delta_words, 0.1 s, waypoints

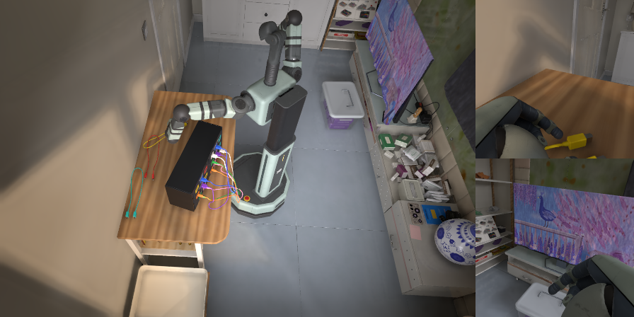R 468 1376 1889, 3 72 69, 99 -10 7, 21, tips 13 16 104, 13 63 105, 5 37 62, -8 34 55. L -288 1598 1313, 50 66 56, 74 1 -67, 14, tips 13 -21 104, 13 -58 106, 5 -37 62, -9 -34 56. Base. Camera 1658, 5 83 55, 100 -5 0

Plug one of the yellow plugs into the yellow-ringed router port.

R right 1 tipright 1 open 1t500500500i500500500m500500500r500500500 L right 10 down 15 away 10 close 1t500500500i500500499m500500500r500500500 B500499500
